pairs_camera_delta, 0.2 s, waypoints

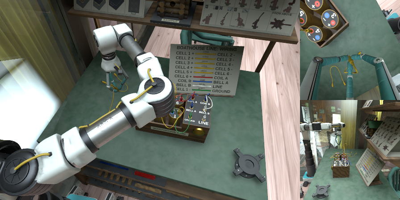R -165 -57 1000, 3 63 78, -99 12 -5, 8, tips 0 -11 198, 10 4 200, -9 5 200. Base. Camera 992, -3 -62 -78

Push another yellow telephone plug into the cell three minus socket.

position x=+40 y=+30 z=+15 rotation rx=+0.3 ry=-3.3 rz=+2.6 grip=-8 thumb thumb_x=+0 thumb_y=+1 thumb_z=+0 index index_x=-13 index_y=-2 index_z=-4 middle middle_x=+14 middle_y=-3 middle_z=-5 | base forward=+0 left=+0 turn_left=+0.0
